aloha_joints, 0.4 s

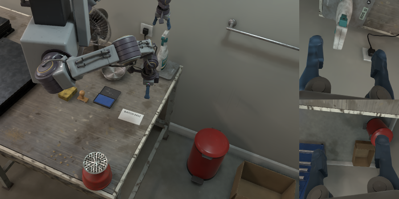R joints 113 -11 50 86 46 -25 9, 369 14 318, 0 0 -100, 0 100 0, 72. L joints 129 27 -13 80 14 -38 31, 426 467 366, 4 11 -99, -94 35 0, 72. Torso joints 724. Base. Camera 340 -934 1322, 3 66 -75, 100 4 7
[2.250, 0.474, -0.224, 1.402, 0.239, -0.662, 0.546, 1.00, 1.964, -0.201, 0.864, 1.500, 0.804, -0.435, 0.161, 1.00, 0.724, 0.000, 0.000, 0.000]

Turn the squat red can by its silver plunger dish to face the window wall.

[2.250, 0.474, -0.223, 1.402, 0.239, -0.661, 0.546, 1.00, 1.964, -0.200, 0.864, 1.499, 0.804, -0.434, 0.160, 1.00, 0.724, -0.089, -0.025, -0.030]
